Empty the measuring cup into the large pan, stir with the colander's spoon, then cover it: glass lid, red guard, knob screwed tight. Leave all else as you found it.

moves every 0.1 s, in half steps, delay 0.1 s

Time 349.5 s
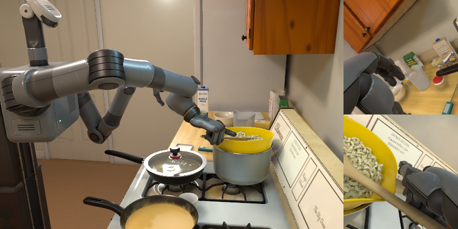C516 R538601494519597488582477448000t557599578i525546557m506544554r486542547e458525448 L494576583542588523424548456065t517494624i527413624m506412625r487460567e410616590

hold
hold
hold
hold
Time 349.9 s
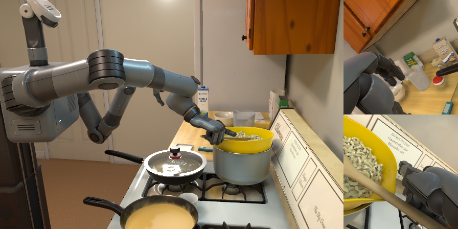C516 R538601494519597488582477448000t557599578i525546557m506544554r486542547e458525448 L494576583542588523424548456065t517494624i527413624m506412625r487460567e410616590

hold
hold
hold
hold
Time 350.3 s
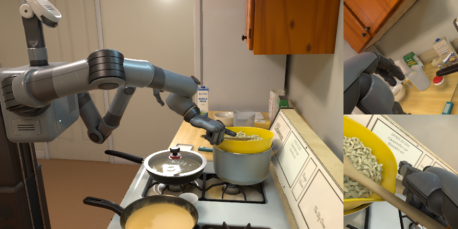C516 R538601494519597488582477448000t557599578i525546557m506544554r486542547e458525448 L494575583542588523424548456065t517494624i527413624m506412625r487460567e410616590

hold
hold
hold
R502500499t501500500i500500501m500500501r500499502
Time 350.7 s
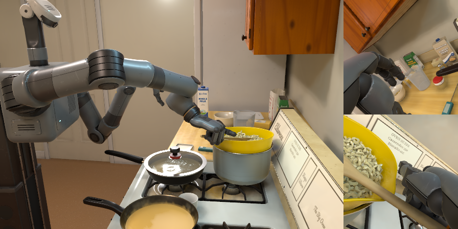C516 R538601494519597488582477448000t557599578i525546557m506544554r486542547e458525448 L494575583542588523424548456065t517494624i527413624m506412625r487460567e410616590

R504498499t503499501i499501520m500500523r501498522
Rt507497501i501519542m500518547r500512546
Rt509496501i502534543m500539552r498537553
Ri502530527m500539534
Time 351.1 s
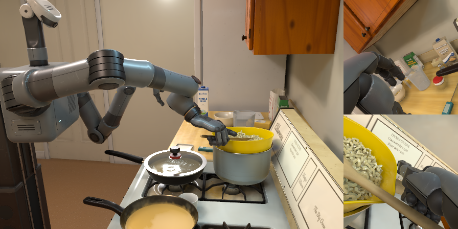C516 R539601494519597488582477448000t562598579i525551588m506548589r487542580e458525448 L494576583542588523424548456065t517494624i527413624m506412625r487460567e410616590

hold
Ri501509502m500511502r499511503
hold
Rr500503501
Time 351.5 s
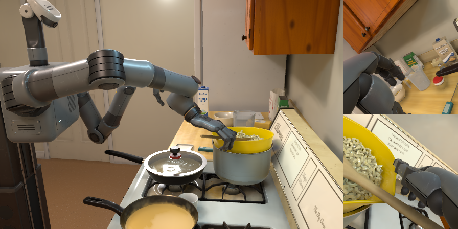C516 R539601494519597488582477448000t567595579i527579604m506583611r484577605e458525448 L494575583542588523424548456065t517494624i527413624m506412625r487460567e410616590

Ri500501500
hold
hold
hold
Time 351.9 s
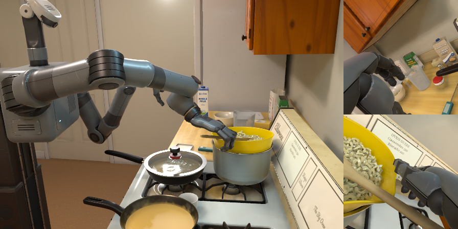C516 R539601494519597488582477448000t567595579i527581605m506585611r484579606e458525448 L494576583542588523424548456065t517494624i527413624m506412625r487460567e410616590

hold
hold
hold
hold
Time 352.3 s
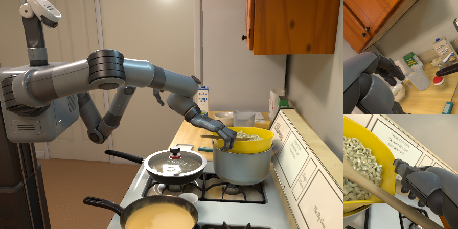C516 R539601494519597488582477448000t567595579i527581605m506585611r484579606e458525448 L494575583542588523424548456065t517494624i527413624m506412625r487460567e410616590

hold
hold
hold
hold
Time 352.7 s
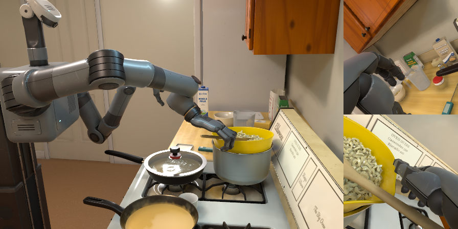C516 R539601494519597488582477448000t567595579i527581605m506585611r484579606e458525448 L494575583542588523424548456065t517494624i527413624m506412625r487460567e410616590

hold
R497500503499502498500
R492500507499504498500
R486500512499508498500
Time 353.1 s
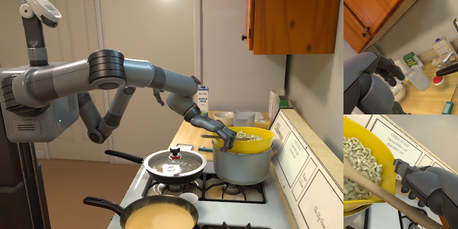C516 R538601494520597487582476447000t567595579i527581605m506585611r484579606e459525448 L494575582542588523424548456065t517494624i527413624m506412625r487460567e410616590

R480500517497512497500
R476502521496514495500
R474502525496514495500
R476502524496514495500
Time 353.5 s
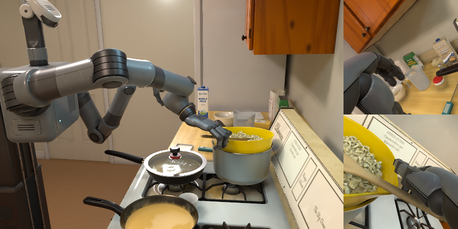C516 R534601498521596483576473441000t567595579i527581605m506585611r484579606e460525453 L494575583542588523424548456065t517494624i527413624m506412625r487460567e410616590

R479500518496514498500
R485500513497510500500
R489500509499506498500
hold
